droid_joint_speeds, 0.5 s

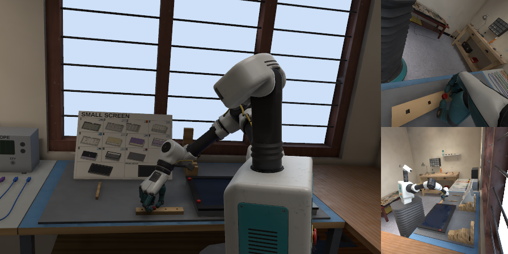R joints -33 118 100 -15 40 75, 436 -308 839, 0 0 -100, 25 97 0, 9, tips 18 30 106, 18 64 107, 7 43 75, -10 40 66, -21 39 60. Torso joints 226. Base. Camera -15 669 1433, 32 -91 -25, -93 -35 8

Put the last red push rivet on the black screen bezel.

[-0.01, 0.01, 0.00, 0.01, 0.00, -0.01, 0.96, 0.000, -0.005, 0.000, 0.001, -0.001, 0.000, 0.000, 0.000, 0.000, 0.000, 0.000, 0.000, 0.000, 0.000, 0.000, 0.000, 0.000, 0.000, 0.000]
